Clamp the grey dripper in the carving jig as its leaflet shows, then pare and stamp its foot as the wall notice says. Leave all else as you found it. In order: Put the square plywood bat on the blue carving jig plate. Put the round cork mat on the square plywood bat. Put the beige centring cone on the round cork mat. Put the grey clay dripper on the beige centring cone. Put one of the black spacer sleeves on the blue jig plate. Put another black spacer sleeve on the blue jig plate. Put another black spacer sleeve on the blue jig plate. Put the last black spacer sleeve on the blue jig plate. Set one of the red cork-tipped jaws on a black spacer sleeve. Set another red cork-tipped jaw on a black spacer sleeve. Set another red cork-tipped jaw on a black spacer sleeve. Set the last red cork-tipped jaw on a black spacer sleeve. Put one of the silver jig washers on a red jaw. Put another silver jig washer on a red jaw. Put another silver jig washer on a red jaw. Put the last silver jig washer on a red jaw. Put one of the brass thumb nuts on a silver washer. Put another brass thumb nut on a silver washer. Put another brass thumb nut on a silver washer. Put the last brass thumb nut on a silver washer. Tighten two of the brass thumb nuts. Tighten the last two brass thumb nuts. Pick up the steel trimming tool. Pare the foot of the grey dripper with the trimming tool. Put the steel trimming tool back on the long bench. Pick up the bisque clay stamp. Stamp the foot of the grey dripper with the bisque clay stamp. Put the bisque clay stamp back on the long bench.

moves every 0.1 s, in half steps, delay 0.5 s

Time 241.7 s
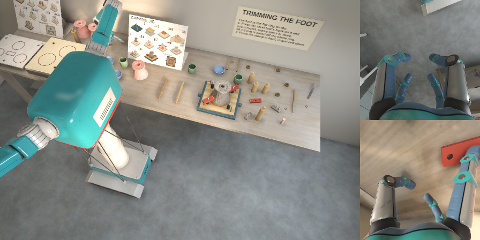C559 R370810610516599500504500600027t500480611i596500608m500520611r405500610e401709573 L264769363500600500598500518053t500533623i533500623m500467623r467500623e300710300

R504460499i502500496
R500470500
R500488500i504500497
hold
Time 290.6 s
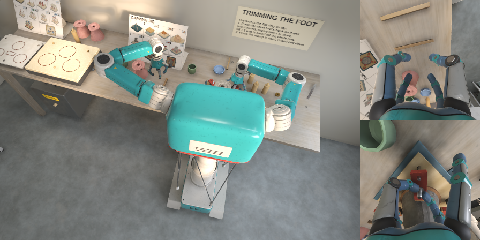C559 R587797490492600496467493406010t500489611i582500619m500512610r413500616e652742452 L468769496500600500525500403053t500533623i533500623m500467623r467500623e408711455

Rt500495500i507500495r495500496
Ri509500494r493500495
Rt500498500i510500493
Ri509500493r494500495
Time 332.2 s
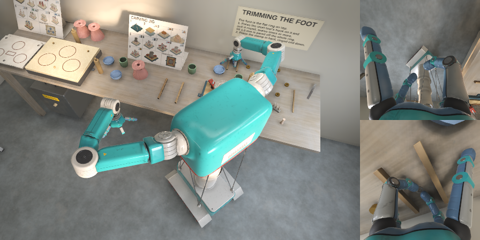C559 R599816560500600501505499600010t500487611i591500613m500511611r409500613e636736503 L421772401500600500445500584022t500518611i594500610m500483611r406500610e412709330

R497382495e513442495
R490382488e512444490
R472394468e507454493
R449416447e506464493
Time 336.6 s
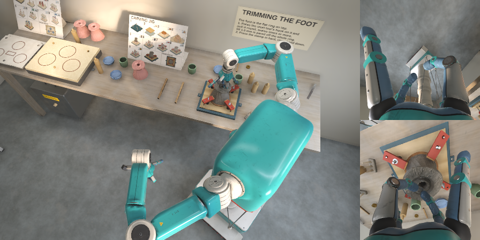C559 R565771475500600500482500598010t500487611i587500616m500511611r415500617e636721488 L462772338500600500428500570022t500518611i594500610m500483611r406500610e468710266

hold
hold
hold
hold
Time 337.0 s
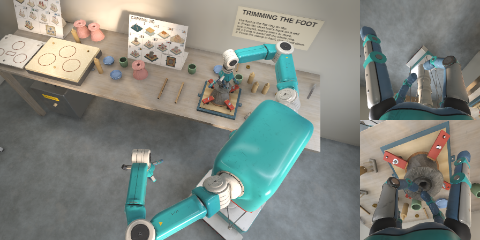C559 R565771475500600500483500598010t500487611i587500616m500511611r415500617e636721488 L461772338500600500429500570022t500518611i594500610m500483611r406500610e468709266

R491498496500486500500 B500500500
R481500492500468498500
R468502487503450496500
R460502484503438495500
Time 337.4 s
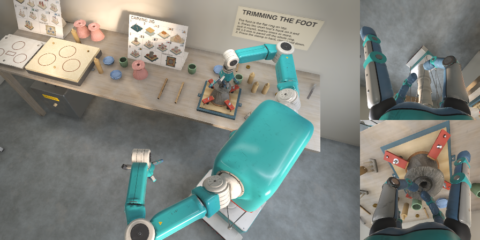C559 R565771475500600500483500599010t500487611i587500616m500511611r415500617e637721488 L461772339500600500429500570022t500518611i594500610m500483611r406500610e468709267

R455502483501430494500
R451504482501426494500
R451508480499422494500
R453516480499424494500
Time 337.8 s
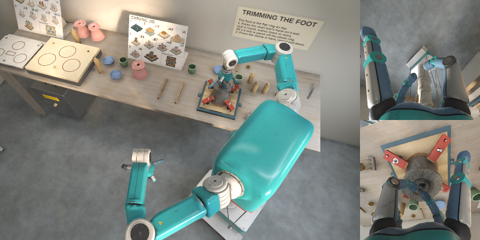C559 R563772475501600500472501596010t500487611i587500616m500511611r415500617e634722488 L461772339500600500429500570022t500518611i594500610m500483611r406500610e467709267

R460540484499436494500
R470560488499452496500
R483560493500472498500
R495548497500490500500
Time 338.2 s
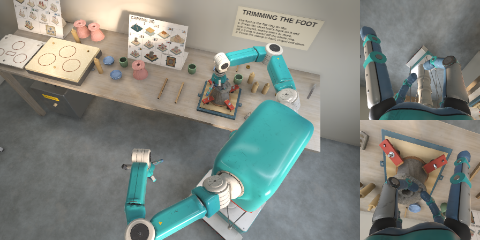C559 R554773471504600502430502571010t500487611i587500616m500511611r415500617e622725488 L461772339500600500429500570022t500518611i594500610m500483611r406500610e467709267

R500526498
hold
hold
hold
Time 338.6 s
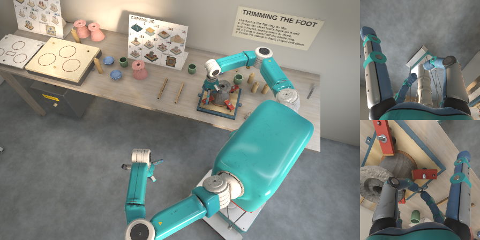C559 R545783468508600503404507529010t500487611i587500616m500511611r415500617e610732486 L461772339500600500429500570022t500518611i594500610m500483611r406500610e467709267

R500508500
R498518500
R498518500
R500510500
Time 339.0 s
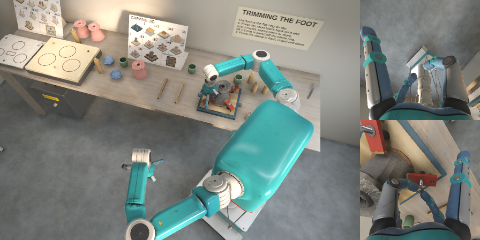C559 R544788467508600504404506527010t500487611i587500616m500511611r415500617e610734486 L461772339500600500429500570022t500518611i594500610m500483611r406500610e467709267

R500510500
R500512500
R502518498
R502520498e502502500
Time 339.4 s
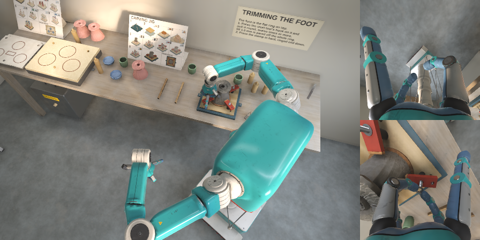C559 R544791467508600504404507527010t500487611i587500616m500511611r415500617e610735486 L461772339500600500429500570022t500518611i594500610m500483611r406500610e467709267

R502512498
R500502500
hold
hold
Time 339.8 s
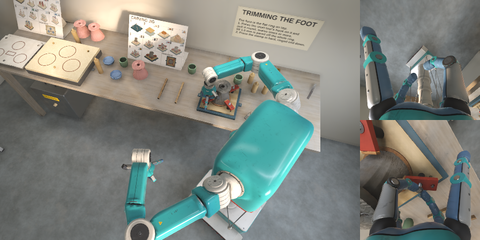C559 R544794468508600504404506527010t500487611i587500616m500511611r415500617e609737485 L461772339500600500429500570022t500518611i594500610m500483611r406500610e467709267

Rt500503498m500495497r499500499
Rt500501499m500498499r499500500
Rt500499500m500501500
Rt500498500m500502500r499500499
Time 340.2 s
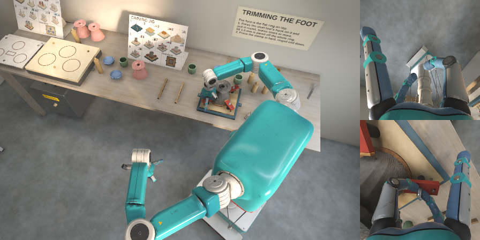C559 R544797468508600504404506527010t500487611i587500616m500511611r415500617e609737485 L461772339500600500429500570022t500518611i594500610m500483611r406500610e467709267

Rt500496500m500504500
Rt500495500i503500497m500507500r496500497
Rt500497500i505500496r492500494
Ri504500497r491500493
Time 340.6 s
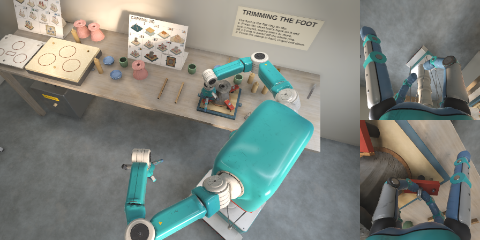C559 R544797468508600504404506527010t500487611i587500616m500511611r416500618e609737485 L461772339500600500429500570022t500518611i594500610m500483611r406500610e467709267

Ri504500497r493500494
Ri508500493r495500496
Ri506500495
Ri505500495
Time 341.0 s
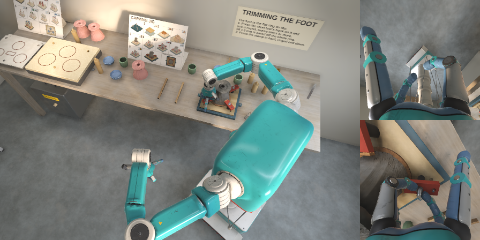C559 R544797468508600504404506527016t500484611i587500616m500514611r414500617e609737485 L461772339500600500429500570022t500518611i594500610m500483611r406500610e467709267

Ri503500497
R500494498i503500497
R500476498i502500498
R498452498i502500498
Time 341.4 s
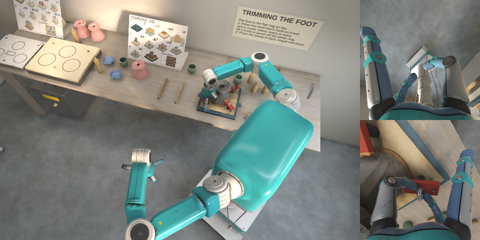C559 R544797468508600504404506527022t500482611i592500612m500518611r405500609e609737485 L461772339500600500429500570022t500518611i594500610m500483611r406500610e467709267

R495424497
R496406497
R527414506i502500498
R567434520500500502500i502500498
